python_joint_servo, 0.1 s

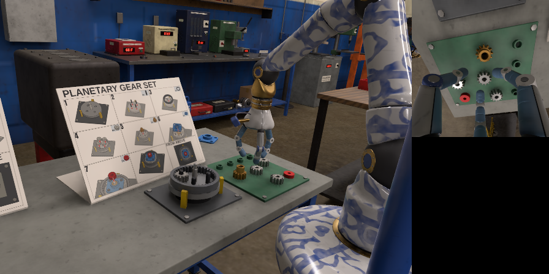R joints 25 23 33 114 -15 47 40, 465 18 72, 0 1 -100, 91 -41 -1, 52, tips 0 -34 146, 29 17 146, -30 17 147. Torso joints 505. Base. Camera -279 599 444, 83 -46 -33, -46 -89 7
arm.servo_j([0.441, 0.397, 0.569, 1.995, -0.270, 0.828, 0.703])
arm.gripper.move(0.052)
arm.move_thumb(0.000, -0.034, 0.146)
arm.move_index(0.029, 0.017, 0.146)
arm.move_middle(-0.030, 0.017, 0.147)
torso.move(0.505)
base.move(0.000, 0.000, 0.000)

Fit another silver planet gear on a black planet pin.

arm.servo_j([0.446, 0.457, 0.519, 1.975, -0.314, 0.785, 0.705])
arm.gripper.move(0.051)
arm.move_thumb(0.000, -0.033, 0.146)
